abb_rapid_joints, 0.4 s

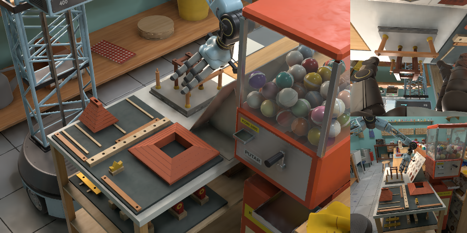R joints -24 62 -28 71 26 84 83, 746 123 985, -49 0 -87, -1 -100 1, 152, tips 0 -90 176, 30 123 158, 0 87 178, -30 123 159. Torso joints 621. Camera 1872 -1013 2041, -59 52 -62, 68 74 -2
MoveAbsJ [-23.8,61.9,-28.1,70.8,25.9,83.9,83.4], vmax, fine, tool0;
g_MoveTo 152.3;
Set_thumb [0.0,-89.9,175.8];
Set_index [30.3,123.1,158.5];
Set_middle [0.0,86.7,177.7];
Set_ring [-30.3,122.8,158.8];
Set_torso [621.1];

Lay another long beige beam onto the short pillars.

MoveAbsJ [-23.8,61.7,-28.1,70.7,25.8,84.2,83.5], vmax, fine, tool0;
g_MoveTo 151.6;
Set_thumb [0.0,-89.1,175.9];
Set_index [30.3,125.0,157.2];
Set_middle [0.0,86.1,177.8];
Set_ring [-30.3,125.3,156.3];
